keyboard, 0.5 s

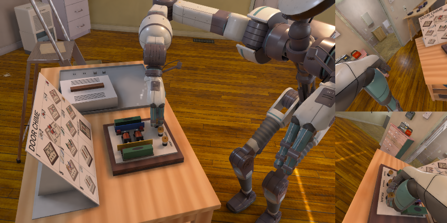R -11 665 899, -1 100 2, -1 2 -100, 14, tips 22 41 153, 34 74 155, 8 76 154. L 325 438 493, 0 100 0, 72 0 70, 119, tips 22 14 152, 30 -130 154, 6 -130 154. Base. Camera 732, 3 57 82, 100 -5 0

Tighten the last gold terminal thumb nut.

R> s1 e37 x14
